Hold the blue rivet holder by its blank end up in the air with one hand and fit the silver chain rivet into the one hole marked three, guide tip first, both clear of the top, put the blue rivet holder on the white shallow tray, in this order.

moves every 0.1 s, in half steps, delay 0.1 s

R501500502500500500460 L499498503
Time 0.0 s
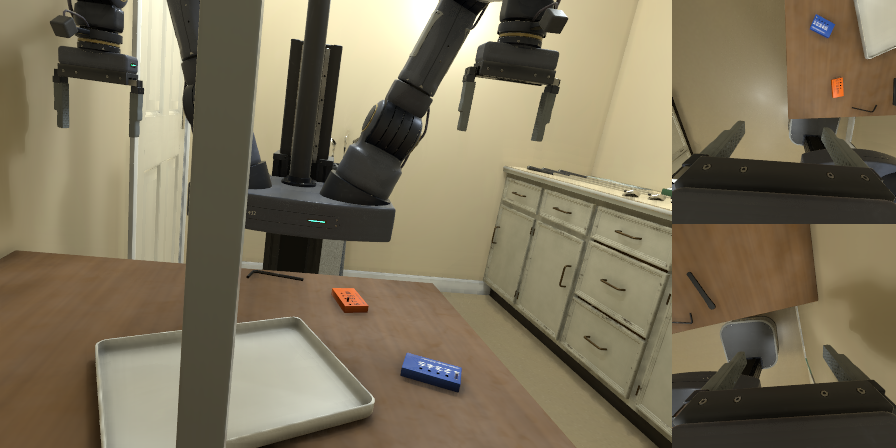C514 R400521448500600500400500500110e405425516 L566500431500600500400500500110e563426508

R510502497499498498500
R524506489497494499500
R539510480496488498500 L501500502
R553516472495484496500
R568522461493482495500
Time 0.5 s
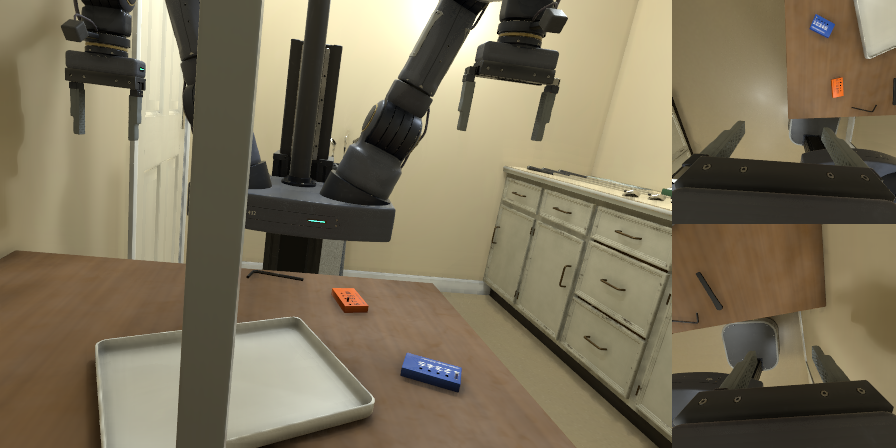C514 R405523445501600499400501496079e404425514 L566500431500600500400500500110e563426508

R581524456490478494500
R589526451489476493500
R592528452491476492500
R594528451491474492500
R593528449491474492500
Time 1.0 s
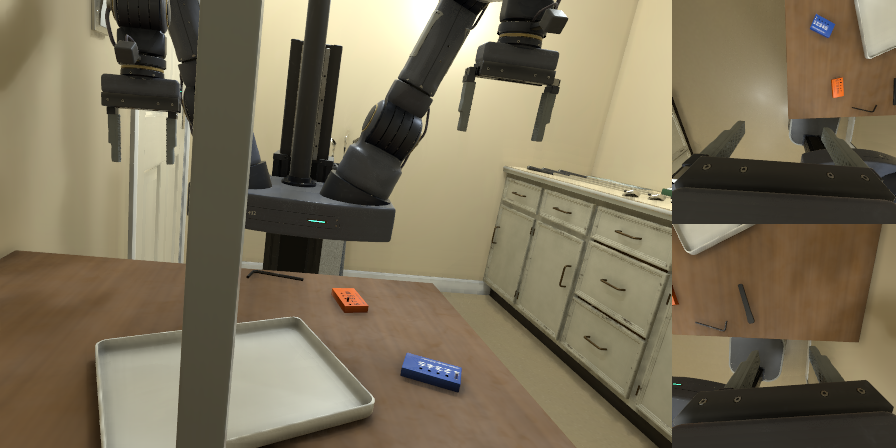C514 R428531432508599492404506473070e404426499 L566500431500600500400500500110e563426508

R593526449489474493500
R593528449489474493500
R591526450489476493500
R593528449491474492500
R594526451489474493500
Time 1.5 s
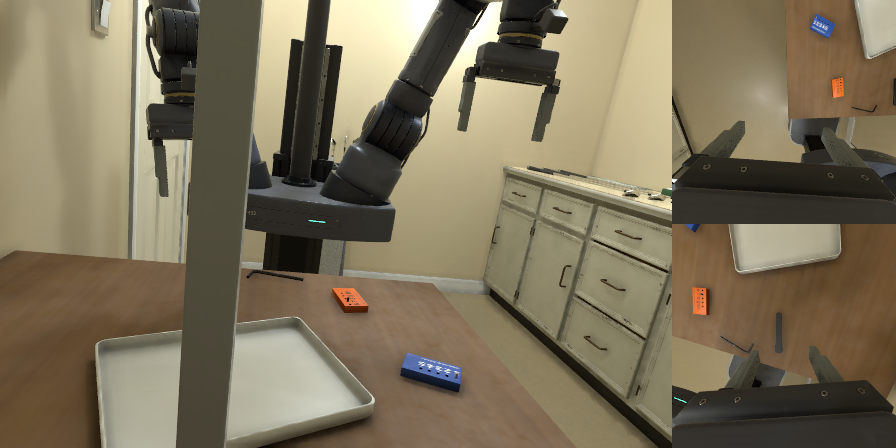C514 R453538418517598486413508451070e409430479 L566500431500600500400500500110e563426508

R591526450489476493500
R591526450489476493500
R591528450491474492500
R592526452489474493500
R589526451489476493500
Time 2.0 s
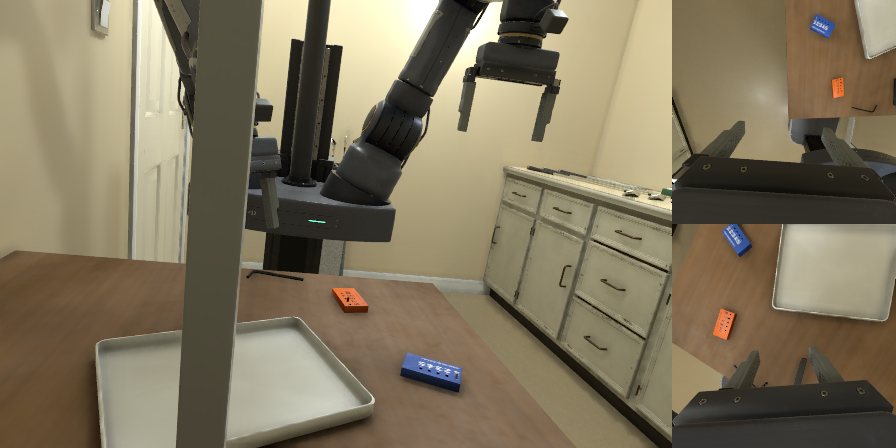C514 R478546404527595484428509432070e418439459 L566500431500600500400500500110e563426508

R590526453489474493500
R591528450491474492500
R591526450491474492500
R591526450489476493500
R592526452489476493500
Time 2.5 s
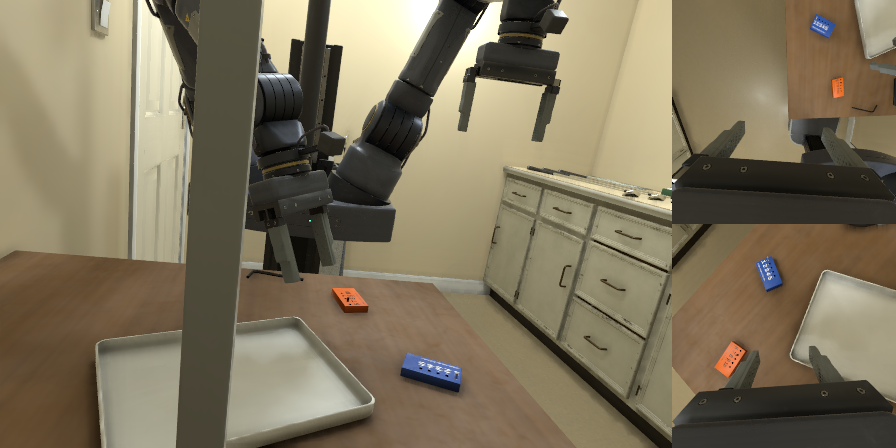C514 R500553392536592483444507418070e429454444 L566500431500600500400500500110e563426508

R590526453489474493500
R582524455489476493500
R570520462492480493500
R555514471493484495500
R542510476495488496500
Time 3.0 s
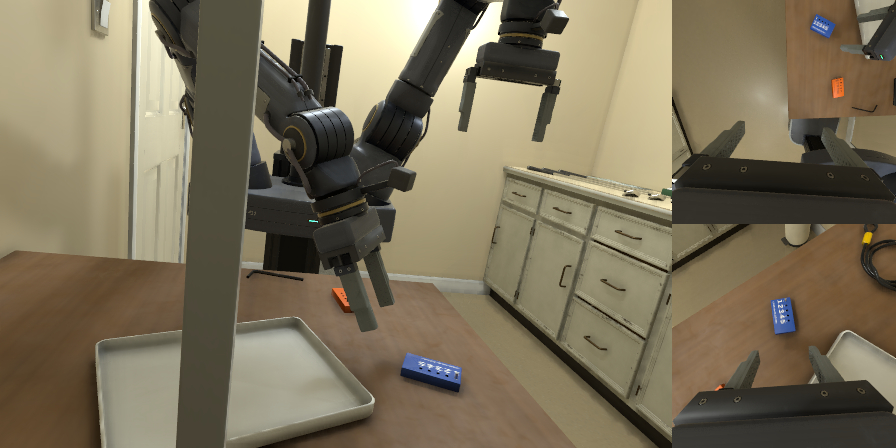C514 R522560380545588484463502407070e441472433 L566500431500600500400500500110e563426508

R526506485496494498500
hold
hold
R497498502499500498500
hold
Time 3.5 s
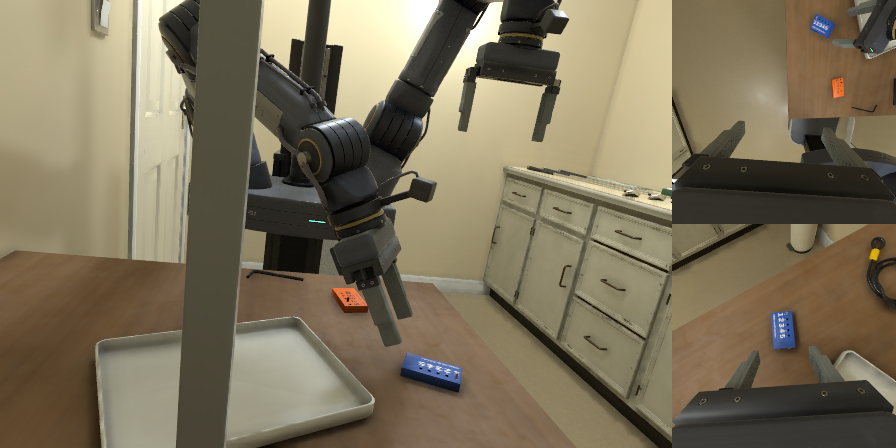C514 R529561377547587485468500405070e446478432 L566500431500600500400500500110e563426508

R498498501500500500484
R502504499
R508514498
R515530498
R522542494
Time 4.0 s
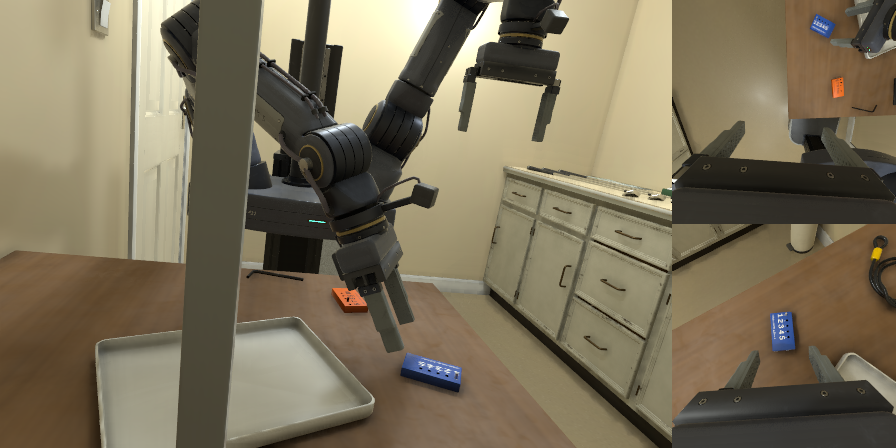C514 R530564376547587485469501405065e447480431 L566500431500600500400500500110e563426508

R522542494
R519532496
R509516499
R503504501
hold
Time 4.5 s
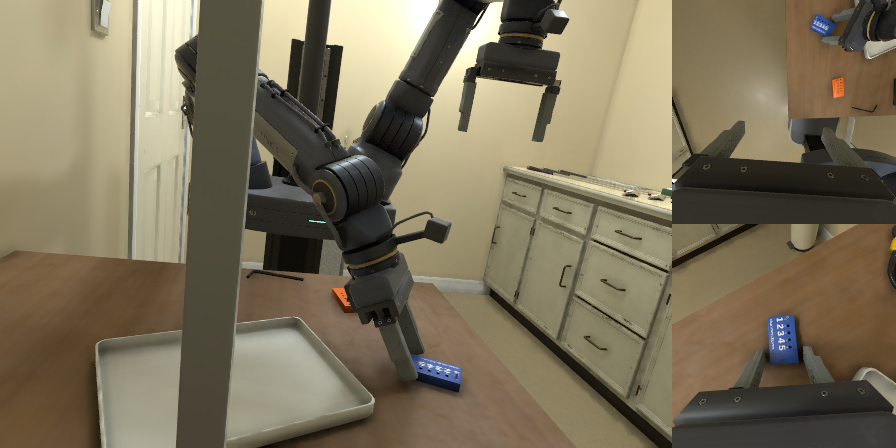C514 R535572375547587485469501405054e453488430 L566500431500600500400500500110e563426508

R498498501499500498460
R498498501499500498460
R498498501500500500460
hold
R499498503500500500460
R497498502500500500490
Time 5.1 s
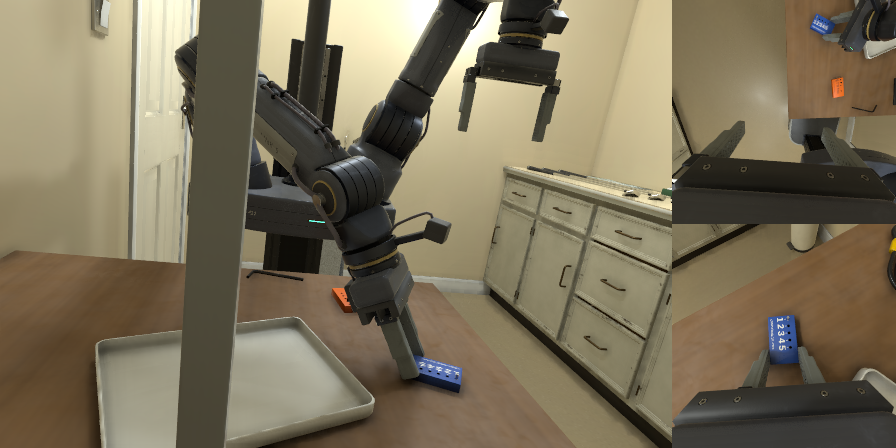C514 R535572375547587485469501405040e453488430 L566500431500600500400500500110e563426508

R497498502500500500490
R498498501500500500490
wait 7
R498496504
hold
R497496502
